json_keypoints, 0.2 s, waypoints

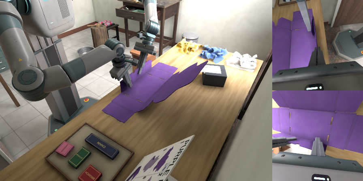R 577 -66 42, 6 30 -95, -17 -94 -30, 0. L 573 60 47, -10 -54 -84, -98 18 0, 3. Base. Camera 953 -717 617, -35 69 -63, 90 43 -4
{"right": {"points": [569.9, -102.3, 156.6, 578.4, -57.1, 45.3, 574.9, -75.8, 39.3]}, "left": {"points": [584.1, 124.5, 147.5, 561.4, 61.7, 47.2, 583.7, 57.6, 47.3]}, "base": [0.0, 0.0, 0.000]}

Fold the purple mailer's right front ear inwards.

{"right": {"points": [570.4, -102.0, 156.2, 579.1, -55.1, 45.6, 575.6, -74.0, 39.2]}, "left": {"points": [585.2, 124.3, 144.6, 563.3, 61.4, 44.3, 583.0, 57.8, 44.3]}}
